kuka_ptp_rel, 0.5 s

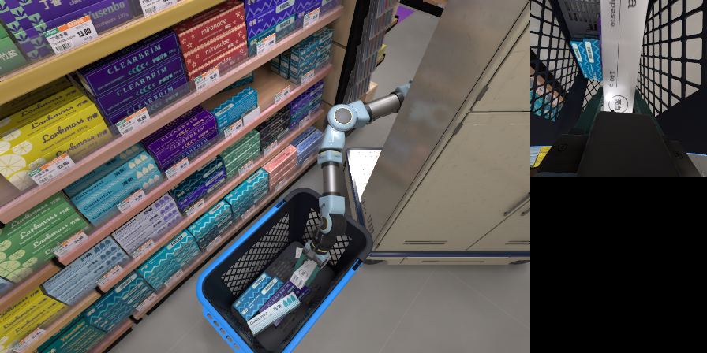R joints -13 93 68 76 -118 45 -119, 675 431 296, 37 42 -83, -72 69 3, 49. Torso joints 242. Camera 792 799 1402, 1 -59 -81, -100 0 -1

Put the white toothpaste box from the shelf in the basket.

PTP_REL {A1 0.05, A2 0.04, A3 -0.03, A4 0.01, A5 -0.05, A6 -0.04, A7 0.01}
GRIP(45.6)
SET_torso({t1 -20.6})
